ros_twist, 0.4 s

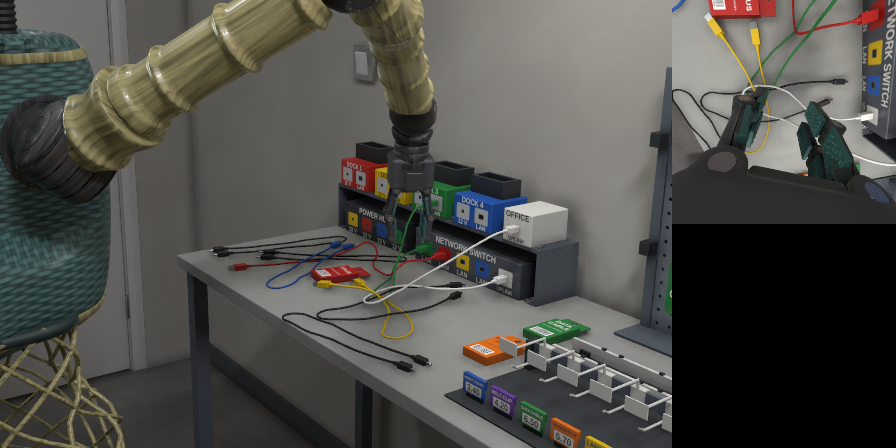R 678 -304 944, 5 8 -100, 86 -51 0, 50. Base. Camera -366 -1544 1413, 56 79 -27, 82 -58 0

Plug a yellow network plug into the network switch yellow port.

twist: {linear: {x: -0.093, y: 0.144, z: -0.069}, angular: {x: 0.06, y: -0.02, z: 1.22}}
gripper: {position: 0.050}
cmd_vel: {linear: {x: 0.000, y: 0.000}, angular: {z: 0.000}}
